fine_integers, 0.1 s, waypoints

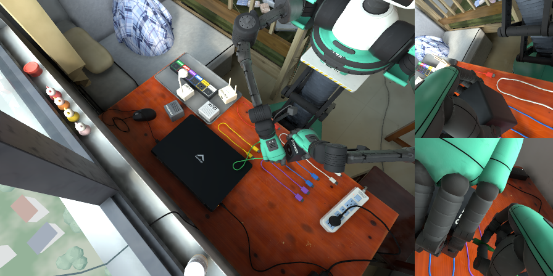R 540 92 99, -24 18 -95, 52 86 3, 0, tips 18 35 106, 19 53 108, 6 45 62, -10 43 55, -23 42 50. L 476 130 146, 0 0 -100, 62 79 0, 59, tips 15 -9 124, 21 -84 125, 4 -83 125, -13 -82 122, -27 -82 109. Base. Camera 906 104 878, -26 -31 -91, -71 70 -3
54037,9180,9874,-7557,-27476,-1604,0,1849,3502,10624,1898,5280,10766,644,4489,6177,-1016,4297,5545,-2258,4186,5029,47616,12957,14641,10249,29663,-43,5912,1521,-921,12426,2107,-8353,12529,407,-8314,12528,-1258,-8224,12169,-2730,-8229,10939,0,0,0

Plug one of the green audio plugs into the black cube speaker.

53844,9396,9937,-7591,-27475,-1581,51,2029,4717,10097,2292,3899,9597,639,4587,6215,-1023,4301,5538,-2225,4182,5042,47568,13015,14791,10106,29617,-75,4473,1796,-6813,10114,2054,-4826,11640,486,-6657,12205,-1195,-7312,12057,-2744,-8014,10933,-13,57,2
